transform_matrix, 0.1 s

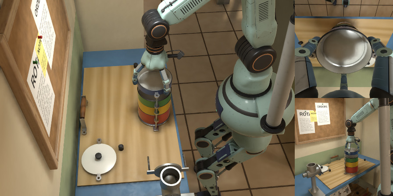R 351 115 215, -1 0 -100, 37 93 0, 125, tips 0 -70 148, 61 35 148, -61 36 148. Base. Camera 334 947 1095, 3 -64 -76, -100 -5 0
matrix: -0.930 0.366 -0.007 0.351 0.366 0.930 -0.001 0.115 0.006 -0.003 -1.000 0.215; gripper: 0.125; thumb: 0.000 -0.070 0.148; index: 0.061 0.035 0.148; middle: -0.061 0.036 0.148
base: 0.000 0.000 0.000

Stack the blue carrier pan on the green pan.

matrix: -0.930 0.367 -0.006 0.351 0.367 0.930 -0.001 0.115 0.006 -0.003 -1.000 0.197; gripper: 0.110; thumb: 0.000 -0.056 0.150; index: 0.039 0.023 0.151; middle: -0.040 0.023 0.150
